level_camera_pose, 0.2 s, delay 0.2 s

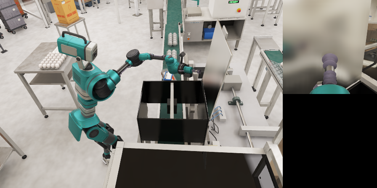R 257 678 896, 73 -20 -66, -69 -29 -67, 40. Camera 1159, -7 67 74, 100 10 0
R564669474573480434431471433040

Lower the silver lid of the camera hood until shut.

R563656465587473458450456426040
